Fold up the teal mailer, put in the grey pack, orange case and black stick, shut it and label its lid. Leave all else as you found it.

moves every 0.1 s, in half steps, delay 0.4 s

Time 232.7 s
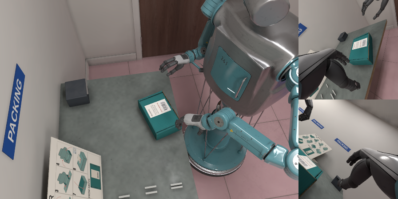C557 R515766468423553463457415469062t515508624i521586625m504585625e590736555 L539762384495600499591504459073t515497625i521409625m504409625e616708325

done
